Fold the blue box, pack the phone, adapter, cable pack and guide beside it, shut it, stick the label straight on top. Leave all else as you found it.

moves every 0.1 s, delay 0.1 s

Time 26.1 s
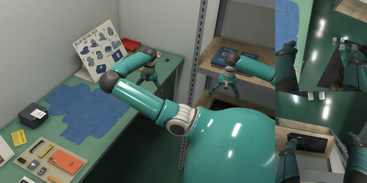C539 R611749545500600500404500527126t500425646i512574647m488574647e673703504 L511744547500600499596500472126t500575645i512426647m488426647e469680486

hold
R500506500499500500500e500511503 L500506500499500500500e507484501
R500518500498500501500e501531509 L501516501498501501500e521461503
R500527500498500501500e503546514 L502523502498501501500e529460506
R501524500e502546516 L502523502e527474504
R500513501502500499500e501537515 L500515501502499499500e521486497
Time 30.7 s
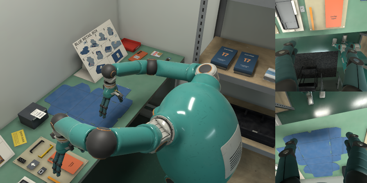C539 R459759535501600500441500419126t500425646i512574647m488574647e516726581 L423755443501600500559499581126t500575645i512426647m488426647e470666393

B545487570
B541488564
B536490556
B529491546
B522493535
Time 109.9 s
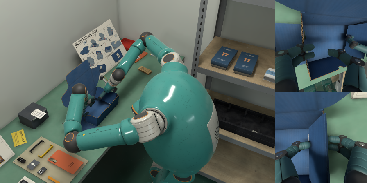C539 R442791596453585523547502588041t500466626i512525630m488524630e511717641 L427782555505592540553464577031t500525630i512476631m488476631e428740459

hold
Lm500499500
hold
Lm500499499
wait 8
Lm500500501
hold
Lm500501501
hold
hold
hold
hold
hold
hold
Lm500500499
hold
hold
Lm500499500
hold
hold
hold
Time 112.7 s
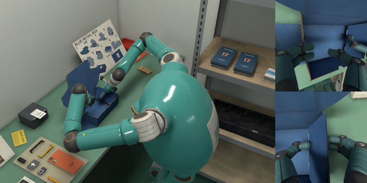C539 R442791596453585523547502588041t500466626i512525630m488524630e511717641 L427782555505592540553464577032t500525630i512476631m488476630e428740459

hold
hold
Li500497502
hold
hold
hold
hold
Li500498501
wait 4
Lm500500501
hold
hold
Lm500501500
hold
L499502502500500498500
L499499501498500495500
L500495500496500492500
L500496499495500490500
L500500500495500491500i500501499
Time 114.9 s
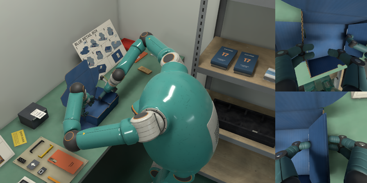C539 R442791596453585523547502588041t500466626i512525630m488524630e511717641 L427781554511592537550463578032t500525630i512475632m488476631e427739460

Rt500506502i500499500m500499500 L500505500497500494500
R500503503500500499500t500503501 L499506500
R501498500495498500500t500501500i500499500m500499500 Li500501500
R502493497489495501500t500499499i500501500m500501500 Lm500499500
R502489494486493501500t500497499i500502500m500502500
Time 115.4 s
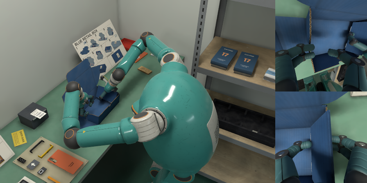C539 R443792598454586521547504588040t500469629i512525630m488525630e513716642 L427781554519593533547462580030t500525630i512477629m488478630e427739462

R502488492486493501500t500497500i500503500m500503500 L501504501i500497502m500498501
R501488491487494501500 L502504503500500500500m500498501
R501490492489495501500t500499500m500500499 L504504507m500497501
R500494496493496501500t500499500i500499499 L506505510500500500500i500496502
L507506510501500501500
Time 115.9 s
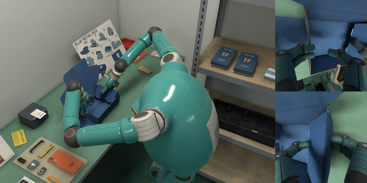C539 R444786594451587495536526589049t500465628i512530631m488531631e524710645 L428781555519593532547463580030t500525630i512478630m488477630e428738464

L505506509
Ri500497499m500496499 L504506508501500502500i500495503
Rm500496498 L503506507501500502500
R499501499t500501499i500496499m500495498 L503505505501500501500
L502505504501500501500i500494503m500501500
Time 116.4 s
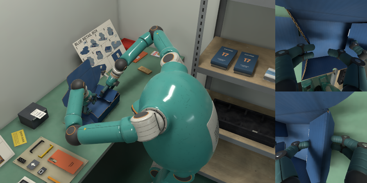C539 R444785593451587491535528589050t500464628i512530630m488531630e525709646 L431783560516593533548463580031t500525630i512478630m488475631e428739467

L501505503501500501500
Rt500502500m500496499
Ri500496499
Rm500495499
hold
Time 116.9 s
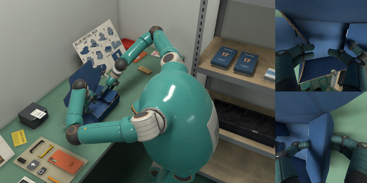C539 R444785593451587491535528589048t500464628i512529630m488529630e525709646 L431783562514593534548463579032t500525630i512477630m488475631e429740468

hold
R503503502499500501500t500501500i500498499m500497499 L500504500
R508504504496500502500t500501501 L500505500i500494502
R512498506490497502500 L499505500
R514491507486494502500m500499500
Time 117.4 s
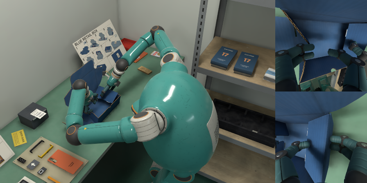C539 R445786594450586489534532589046t500465628i512528629m488527629e528709646 L432783562514593534548463579032t500525630i512477630m488476631e429740468

R513492511486494502500i500502501m500502501 Li500494503m500501500
R511495514487495502500m500503501
R511497518488497500500t500500501 Li500494503
R513499522489498498500
R516501523490498495500 Li500493503
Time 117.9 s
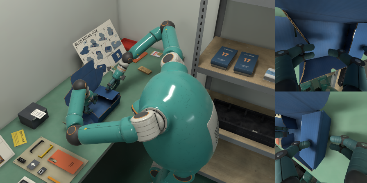C539 R452782600449578464525553581047t500465629i512529630m488529630e543701647 L432784562515593534548463579031t500525630i512477630m488476631e429740468

R519502526492499491500
R522500528495500487500t500499500
R524493524499500485500t500501499i500502500m500502500 L497498499
R525486517502500484500t500504500i500498501m500498501 L495492498i500493504
R528481505503500484500t500507500i500496501m500496501 L497486499501500499500
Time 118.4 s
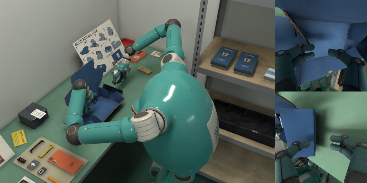C539 R464781614464582455535557575048t500464630i512529630m488529630e551697646 L431783561515593534548463579032t500525630i512476631m488476631e429740468

R531480492503500483500 L501483501501500498500i500496502
R533483479501500484500i500496500m500496500 L509485505501501497500i500501499
R532486468499500486500t500502499i500499499m500499499 L516493510501501496500i500505497
R525488460498499488500t500507497i500495498m500495498 L519503513501501496500
R516491455498499489500t500504500i500499500m500499500 L517510513501501497500i500504498
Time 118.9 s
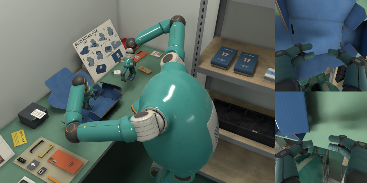C539 R481772608489590458550542576037t500471630i512525631m488525630e557691643 L434776563519592536547460578034t500525629i512472633m488476631e428737470

R503495452498499491500t500505499i500495499m500495499 L513516512
R492499451498499494500t500499501i500501501m500501501 L510519511
R486505452498500495500t500499501 L508521510
R484510454498500496500 L508522509
R486515464499500497500 L507523507
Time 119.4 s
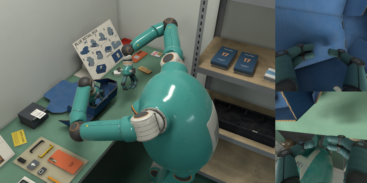C539 R483770582503589455555536576031t500475629i512523630m488523630e543698646 L441785570521591536547458578032t500525630i512476631m488476631e431742475

R490517478 L504523505
R494513490 L502520502
L501515501
L500512500
L500511500
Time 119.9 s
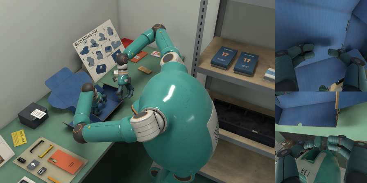C539 R478776570505589454556535575032t500475630i512524631m488524630e529706646 L444795572521591536547458578032t500525630i512476631m488476631e434747477

L500509500m500499500
L500508500500500499500
Li500499501
Lm500497502
hold
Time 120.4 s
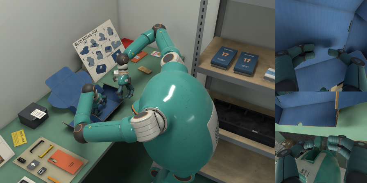C539 R478776570505589454556535575032t500475630i512524631m488524630e529706646 L444797572521591535547459578030t500525630i512477630m488478629e434747477

Li500498502
Lm500496502
hold
Li500498502m500496503
R498499501 Lm500495503
Li500498502
R499499501
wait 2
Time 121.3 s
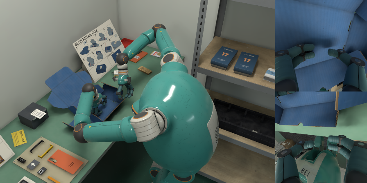C539 R478776571505589454556536575032t500475630i512524631m488524630e529706646 L444797572520591535547460578031t500525630i512476631m488477631e434747478

R498499501504510497500t500501500 Lm500495502
R497497501509520493500t500505498i500497499m500497499
R496497501512527489500t500504500i500497500m500497500
R495498502513532488500t500504499i500497499m500497499
R495500502513534490500t500507497i500493498m500494498
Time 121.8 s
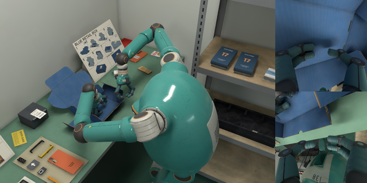C539 R477775571503594465580518557026t500478629i512522630m488522630e526705646 L444797572520591535547460578031t500525630i512476631m488477631e434747478

R495501502512536493500t500499500i500499500m500499500
R495503502511537496500t500504498i500495498m500495499
R495505502510537497500t500498502i500500501m500500501e486498496 Li500499500
R495506503509537498500t500498501i500501501m500501501e485499495 Lm500495501
R494506502509537499500t500497502e482503494
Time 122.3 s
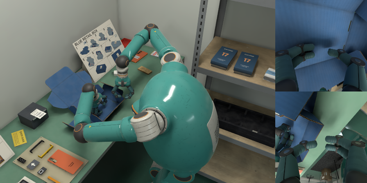C539 R474776573497599485600502494019t500482628i512518629m488518629e518704643 L444797572520591535547460578031t500525630i512476631m488477631e434747478

R495507502509533499500i500502501m500502501e480505493 Lm500494501
R495508502507527499500t500504501i500496501m500497501
R495516502504516499500t500506500m500496500 Lm500494502
R495524503i500495500m500495500 Li500499501
R495523503t500504500i500495500m500495500
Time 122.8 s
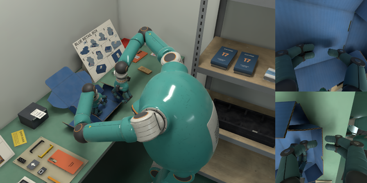C539 R472783574495600499587503450016t500483629i512516631m488517630e509708640 L444797572520591535547459578031t500525630i512476630m488477630e434747478

R495518503t500503500i500495499m500495500
R496510502i500499500m500495500
Rt500503500i500501500m500495500
Rt500503500m500495500
R498499501t500504500m500501500 Li500499502
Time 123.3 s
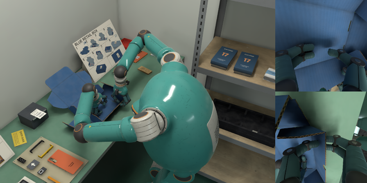C539 R470789575495600499587503450008t500487630i512513631m488511631e508713640 L444797572520591535547459578031t500525630i512476630m488477630e434747478

R495497503t500501498i500497498m500498498
R492495504t500506495i500493496m500493495 Lm500494503
R489495506t500509492i500489494m500489493
R487495507t500510493i500490495m500489494 Li500500501
R488496507t500510494m500490495
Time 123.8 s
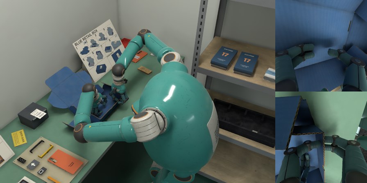C539 R467787577495600499587504450001t500491627i512509628m488508629e508711640 L444797572520591535547459578032t500525630i512476631m488476631e434747478

R489497506t500510494i500493497
R492499505t500511493m500491496
R494501503i500492498m500490496
Ri500492497
Lm500494501
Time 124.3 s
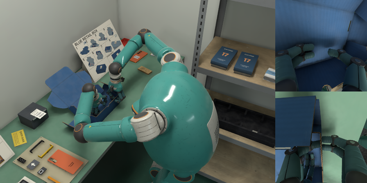C539 R463786579495600499587503450000t500492628i512508628m488508629e508711640 L444797572520591535547459578032t500525630i512476631m488476631e434747478

Li500501500
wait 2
R498502501 L492498492m500494502
R498503501 L483488485
L477473482m500497501
R500503500 L477464483m500503499
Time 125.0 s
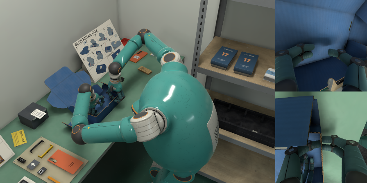C539 R462786579495600499587504450000t500492628i512508629m488507629e508711640 L439793568521591536547459578034t500525630i512477631m488471632e433746474

L474462487501500503500i500500499m500505498e491482489
L471463492501500506500
L468466496502500508500
L465471500502500510500i500499500
L461482508502500509500
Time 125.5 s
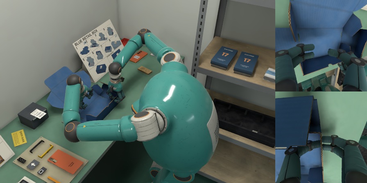C539 R462786579495600499587504451000t500492628i512508629m488507630e508711640 L423773563512592538551461577032t500525630i512477630m488476631e427735469

L458494515503500507500
L457504518504500506500
L460510518504500506500
L474516512
L489520506
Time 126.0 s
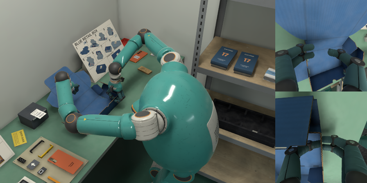C539 R462786579495600499587504451000t500492628i512508629m488507630e508711640 L401772571501590543556463574032t500525630i512476630m488476631e427729476

L497515502
L500506500500499501500
L500501500
hold
hold
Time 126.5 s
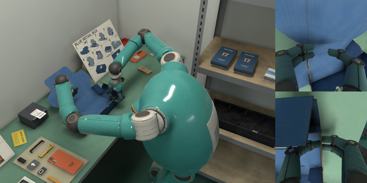C539 R462786579495600499587504451000t500492628i512508629m488507630e508711640 L399777572500590544556464575032t500525630i512476630m488476631e428731478

hold
L501505498
L503508496
L511502491
L521494487
R500503500 L527495483500500499500
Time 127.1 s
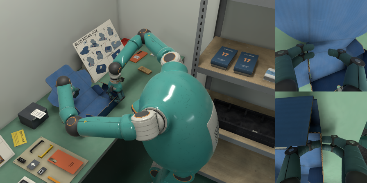C539 R462786579495600499587504451000t500492628i512508629m488507630e508711640 L403778569500590544556464575032t500525630i512476630m488476631e428732475

L530499481499500498500
L534507479498500497500
L535512479498500496500
L529514483498500496500m500499501
L520512488498500497500e503512491
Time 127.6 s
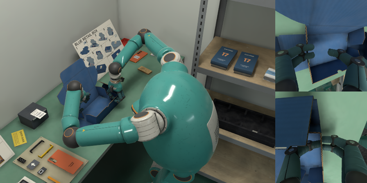C539 R462786579495600499587504451000t500492628i512508629m488507630e508711640 L421779558503591542554463576031t500525630i512477630m488477630e427736462

L511510494498500497500
L505507497499500497500i500499501
L501505499
Li500498502
Rt500511492i500493497
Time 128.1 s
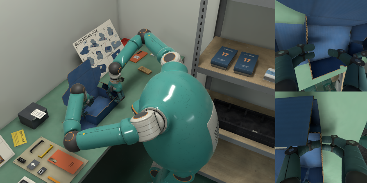C539 R462786579495600499587504450000t500492628i512508629m488507630e508711640 L425782555506592540553463577030t500525630i512478630m488477630e428740459

Lm500498501
Li500497502
L500504501500500499500
L500503501500500498500
R499503500 L499502501498500495500i500496502m500497501
R498503501 L499501500496500493500
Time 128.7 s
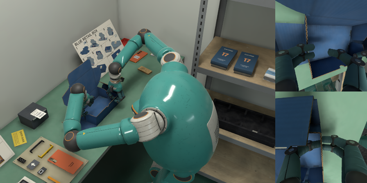C539 R462786579495600499587504450000t500492628i512508629m488507630e508711640 L426782555506592539553463577031t500525630i512477630m488477630e428740459

L500502500497500495500
L501503500
L501504500m500499501
L500505500
Lm500499501
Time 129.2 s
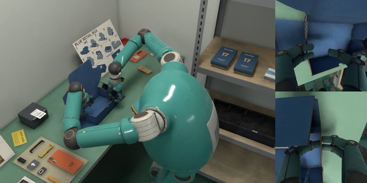C539 R462786579495600499587504451000t500492628i512508629m488507630e508711640 L426782555512593536551464578032t500525630i512475631m488475630e427739461

hold
Li500498501
hold
hold
hold
Li500499501
hold
Lm500499502
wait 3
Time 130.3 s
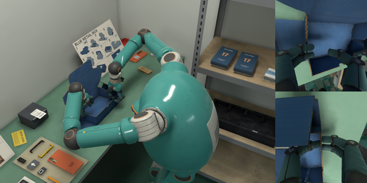C539 R462786579495600499587504450000t500492628i512508629m488507630e508711640 L426782555512593535551464578032t500525630i512476631m488476631e428739461

Ri500493498
R500502500t500505496i500497499m500495498 Lm500498501
R500500500t500499500i500499500m500499500
Rt500498500i500502500m500502500
R499498500t500497500i500503500m500503500
R499486500t500497500i500504500m500504500e500489499
R498473500500498500500t500491500i500510500m500510500e502481500 Lm500498500
R498465502499490502500t500484501i500517501m500516500 L499503501501500499500
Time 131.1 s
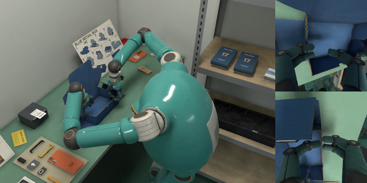C539 R462781579495600499587504451005t500489628i512511629m488511630e508709640 L426782555512593535551464578032t500525630i512476631m488476631e428739461

R498464505498481504500t500483502i500517501m500517500
R497468512498473506500t500487502i500512501 Li500498501
R497475518498468507500
R498486520499466510500t500497501
R500496521501466513500
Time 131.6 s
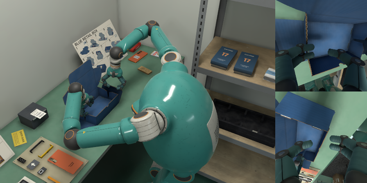C539 R460765585486599492599514493041t500470630i512528630m488528630e519699643 L426782555512593536550463578032t500525630i512476631m488476630e428739461

R501502523503466514500t500500499
R501505526503467514500
R501507528503467514500
R501507528503467514500m500500501 Li500497501m500498501
R500506525503467514500
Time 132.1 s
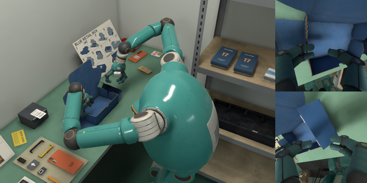C539 R460766599468593482577537553042t500470629i512529630m488529630e541696646 L426782555512593536550463578032t500525630i512476631m488476630e428739461

R500507523502469513500
R501512520499475513500
R501518519495482513500
R501521518492487512500 Li500498501
R501524515489491512500
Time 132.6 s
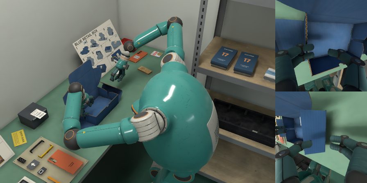C539 R460772610457582463535553577042t500470629i512529630m488529631e552694645 L426782555512593536550463578032t500525630i512476631m488476630e428739461

R501524511490495510500
R500514506494498506500 Lm500499502
R500504501
L499503500
hold
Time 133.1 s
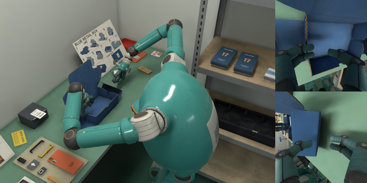C539 R460780614451572451523565572042t500470629i512529630m488529631e553698646 L426782555512593536550463578032t500525630i512476630m488476631e428739461

Lm500498501
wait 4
Li500499501
Lm500498500
hold
Li500499502
R500501499 Lm500497501
R496505495499499502500
R489511490498499505500 Li500498501
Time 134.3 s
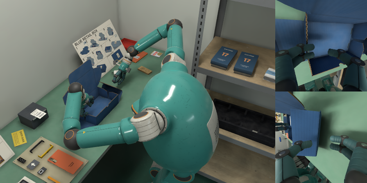C539 R460780613451572451523565572042t500470629i512529630m488529631e553698646 L426782555512593536550463578032t500525630i512477631m488476630e428739461

R485509484498499506500e488511502 Lm500498501
R484501480499499506500e488506503
R486497481503500503500 Li500497501
R490499485507502499500
R491498487509503497500t500500501 Lm500499501
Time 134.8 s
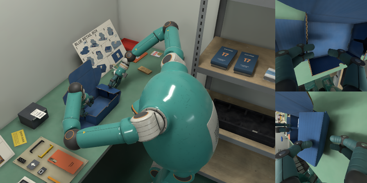C539 R453782604446568451517566573042t500470629i512529630m488529631e547702647 L426782555512593536550463578032t500525630i512477631m488476630e428739461

R492498488510503497500
R493500490510504497500e482489499
R494501491510504497500
R493501491510504497500
R493501492510505497500
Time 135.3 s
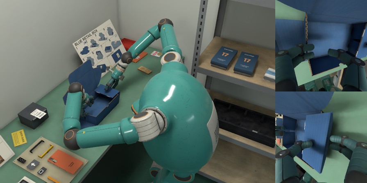C539 R449782598448578467524551583042t500470630i512529630m488529631e539698646 L426782555512593536550463578032t500525630i512476631m488476630e428739461

R494500496507504498500
R497500499 Lm500499502
hold
hold
hold
